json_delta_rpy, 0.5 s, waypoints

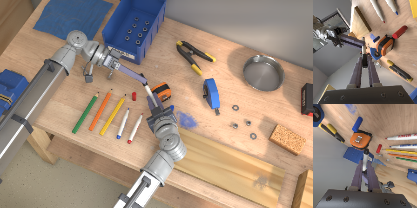R 723 -166 117, 73 52 -45, -67 67 -32, 12. L 758 -116 146, 0 -94 -33, 50 28 -82, 15. Camera 216 -317 1162, 42 11 -90, 36 -93 5

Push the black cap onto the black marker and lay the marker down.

{"right": {"position": {"x": 6.5, "y": 11.0, "z": 8.0}, "rotation": {"roll": 1.8, "pitch": -1.6, "yaw": 0.3}, "grip": 0.00}, "left": {"position": {"x": -5.7, "y": -12.9, "z": -6.0}, "rotation": {"roll": 1.2, "pitch": 0.1, "yaw": -0.5}, "grip": 0.00}}
